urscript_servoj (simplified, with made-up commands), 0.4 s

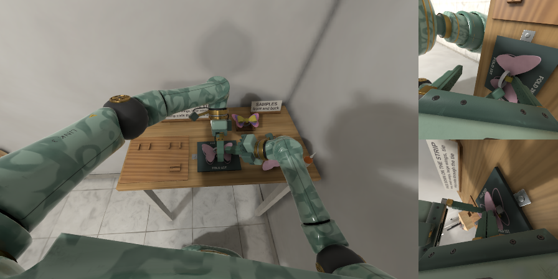R joints 19 9 -19 96 79 -81 -120, 485 -25 40, 27 78 -57, -20 -53 -82, 0. L joints 78 1 -89 46 147 -120 6, 455 13 72, -57 -11 -81, 80 14 -58, 110. Torso joints 336. Base. Head 7 53. Camera 140 9 559, 60 7 -80, 12 -99 0
right: servoj([0.3374, 0.1495, -0.3283, 1.6693, 1.3709, -1.4181, -2.0895])
right: rq_move(254)
left: servoj([1.3668, 0.0187, -1.5617, 0.7998, 2.5675, -2.1015, 0.1020])
left: rq_move(0)
set_torso([0.336])
set_base([0.000, 0.000, 0.0000])
set_head([0.1235, 0.9271])

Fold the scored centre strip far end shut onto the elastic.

right: rq_move(243)
left: servoj([1.3643, 0.0239, -1.5628, 0.8159, 2.5722, -2.0988, 0.1102])
set_base([0.000, 0.000, 0.0001])
set_head([0.1213, 0.9264])
